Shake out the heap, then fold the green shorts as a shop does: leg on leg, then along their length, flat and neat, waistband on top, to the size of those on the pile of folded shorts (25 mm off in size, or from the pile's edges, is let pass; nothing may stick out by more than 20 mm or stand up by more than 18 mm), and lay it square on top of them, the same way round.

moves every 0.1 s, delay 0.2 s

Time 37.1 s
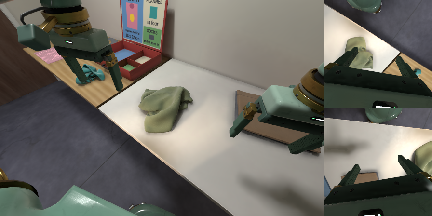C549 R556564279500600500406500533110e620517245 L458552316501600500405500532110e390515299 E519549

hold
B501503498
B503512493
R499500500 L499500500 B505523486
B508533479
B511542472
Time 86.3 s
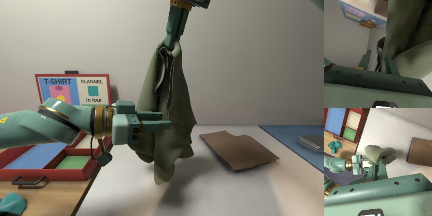C524 R506497331478594525582504557006e555493277 L502540319590520539460500592040e384539278 E500524

hold
hold
L500499499
hold
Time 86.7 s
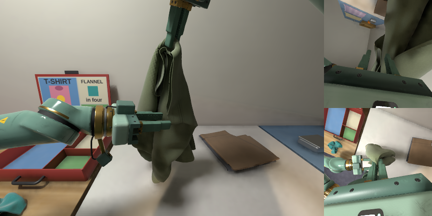C524 R506497331478594525582504557006e555493277 L502540319590520539460500592040e384539278 E500524

hold
hold
hold
hold
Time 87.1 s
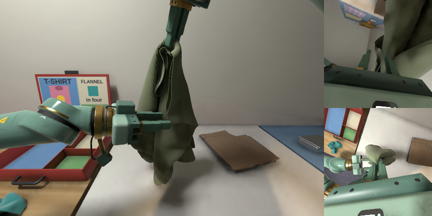C524 R506497331478594525582504557006e555493277 L502540319590520539460500592040e384539278 E500524

hold
hold
hold
hold
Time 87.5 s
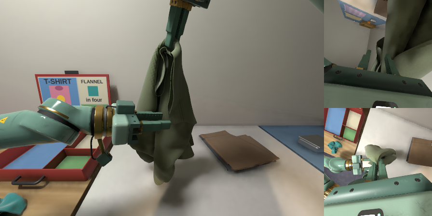C524 R506497331478594525582504557006e555493277 L502540319590520539460500592040e384539278 E500524

hold
hold
hold
hold
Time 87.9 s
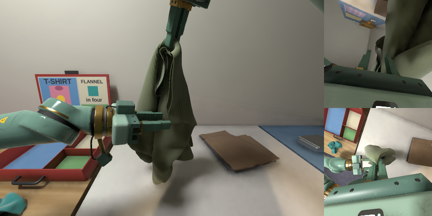C524 R506497331478594525582504557006e555493277 L502540319590520539460500592040e384539278 E500524

hold
hold
hold
hold
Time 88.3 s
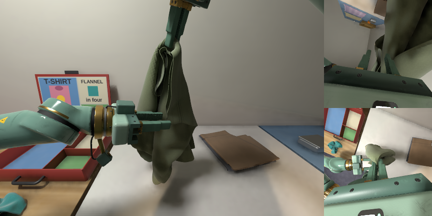C524 R506497331478594525582504557006e555493277 L502540319590520539460500592040e384539278 E500524

hold
hold
hold
hold
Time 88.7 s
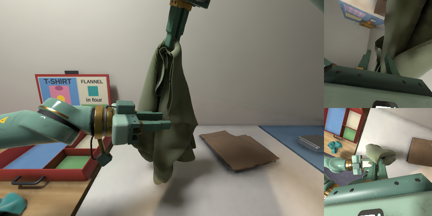C524 R506497331478594525582504557006e555493277 L502540319590520539460500592040e384539278 E500524

hold
hold
hold
hold
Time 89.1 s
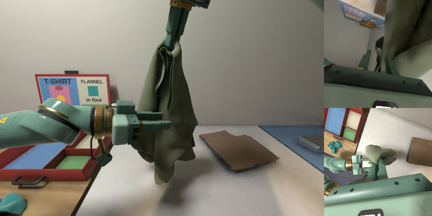C524 R506497331478594525582504557006e555493277 L502540319590520539460500592040e384539278 E500524

hold
hold
hold
hold
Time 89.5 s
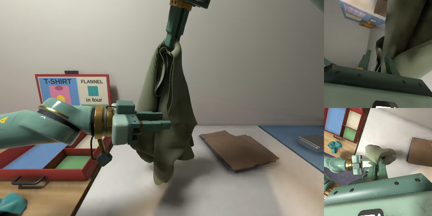C524 R506497331478594525582504557006e555493277 L502540319590520539460500592040e384539278 E500524

hold
hold
hold
hold
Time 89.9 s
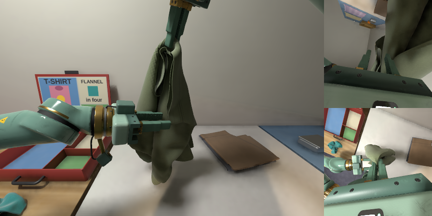C524 R506497331478594525582504557006e555493277 L502540319590520539460500592040e384539278 E500524

hold
hold
hold
hold
